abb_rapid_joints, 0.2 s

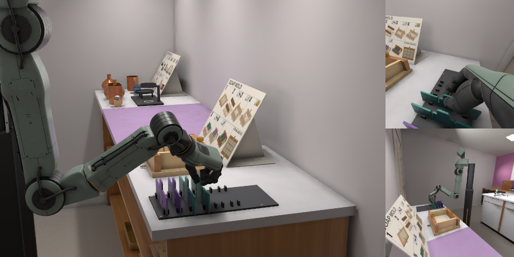R joints -34 -2 125 29 -86 9, 356 362 79, -34 37 -87, 73 68 0, 0, tips 20 47 148, 30 64 150, 8 65 149, -14 48 76. Torso joints 686. Base. Camera 984 -833 559, -46 85 -24, 88 48 -1
MoveAbsJ [-33.5,-2.0,125.4,29.5,-86.5,9.0], vmax, fine, tool0;
g_MoveTo 0.0;
Set_thumb [19.6,46.7,147.7];
Set_index [30.4,64.5,149.8];
Set_middle [7.8,64.9,149.3];
Set_ring [-13.5,48.3,76.3];
Set_torso [685.6];
Set_base [0.0,0.0,0.0];

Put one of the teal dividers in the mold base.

MoveAbsJ [-33.9,-0.5,127.8,29.2,-89.7,11.1], vmax, fine, tool0;
Set_thumb [21.6,63.9,141.3];
Set_index [28.3,54.3,146.0];
Set_middle [7.2,56.1,145.4];
Set_ring [-13.5,48.4,73.3];
Set_base [0.1,0.0,0.0];
